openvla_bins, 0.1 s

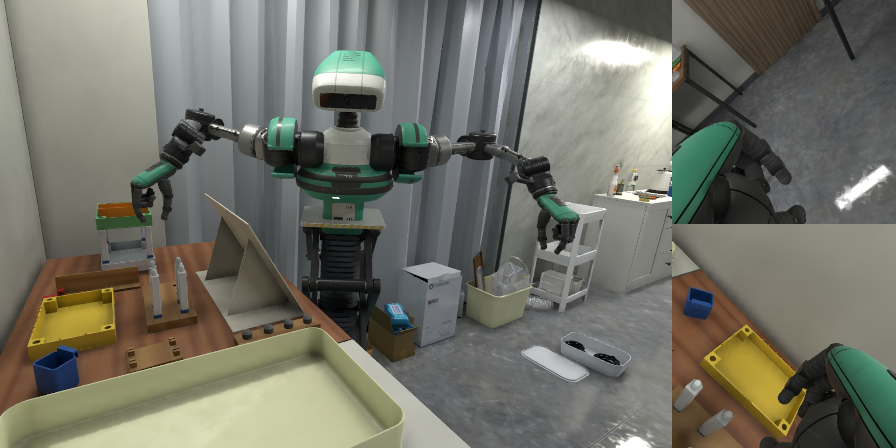R -452 -20 903, -4 97 25, -74 13 -66, 20, tips 15 22 124, 15 70 125, 6 43 75, -10 40 66, -21 39 60. L 563 60 957, -5 97 25, -42 -25 88, 11, tips 15 -28 124, 16 -65 125, 6 -43 74, -10 -41 66, -21 -39 60. Base. Camera 479, 4 -97 -25

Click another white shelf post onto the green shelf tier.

127 144 126 128 139 130 34 128 128 128 128 130 129 128 128 128 128 128 128 128 128 128 128 128 128 128 128 128 31 128 128 128 128 128 128 128 128 128 128 128 128 128 128 128 128 128 128
